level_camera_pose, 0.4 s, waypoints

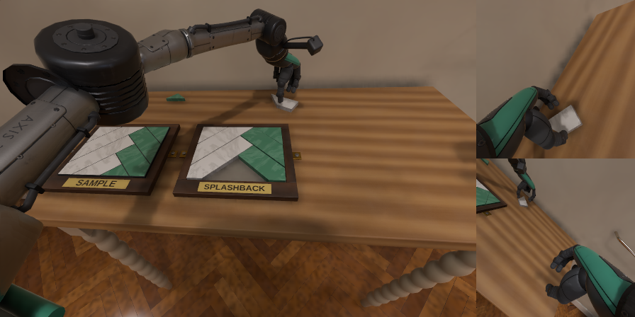R 438 179 203, 0 100 0, -6 0 100, 32, tips 15 24 124, 24 70 126, 6 71 126, -10 40 66, -22 39 60. L 125 313 560, 0 100 0, -59 0 -81, 53, tips 15 -14 124, 23 -82 125, 6 -82 125, -10 -40 66, -21 -39 59. Base. Head 17 34. Camera 354, -5 72 69, 100 6 0
R610545301500600500494500600032t500500500i500500500m500500500r500500500l500500500 L531578390500600500441500419053t500500500i500500500m500500500r500500500l500500500 B500500500 E500500

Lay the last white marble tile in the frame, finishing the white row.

L531579390500600501441501419060t500505500i500497500m500497500
